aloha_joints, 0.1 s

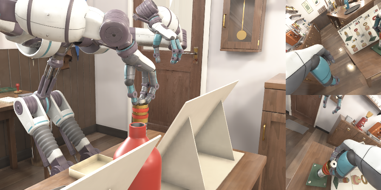R joints 146 62 -121 106 -54 50 132, 678 -249 210, 0 1 -100, 24 97 1, 25, tips 18 35 153, 34 79 155, 9 81 155. L joints 112 51 -63 139 64 -103 79, 566 127 308, 0 0 -100, -100 -1 0, 57, tips 21 -20 153, 30 -96 155, 6 -97 155. Torso joints 385. Base. Camera 1177 -997 408, -53 82 -20, 84 55 1
[1.954, 0.897, -1.095, 2.434, 1.111, -1.802, 1.373, 0.48, 0.021, -0.020, 0.153, 0.030, -0.096, 0.155, 0.006, -0.097, 0.155, 2.544, 1.086, -2.112, 1.855, -0.939, 0.879, 2.302, 0.21, 0.018, 0.035, 0.153, 0.034, 0.079, 0.155, 0.009, 0.081, 0.155, 0.385, 0.000, 0.000, 0.000]

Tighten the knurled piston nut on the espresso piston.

[1.954, 0.897, -1.096, 2.433, 1.111, -1.801, 1.373, 0.48, 0.021, -0.019, 0.153, 0.030, -0.097, 0.155, 0.006, -0.097, 0.154, 2.530, 1.083, -2.097, 1.844, -0.920, 0.899, 2.247, 0.25, 0.019, 0.032, 0.153, 0.034, 0.083, 0.155, 0.009, 0.084, 0.155, 0.385, 0.000, 0.000, 0.000]
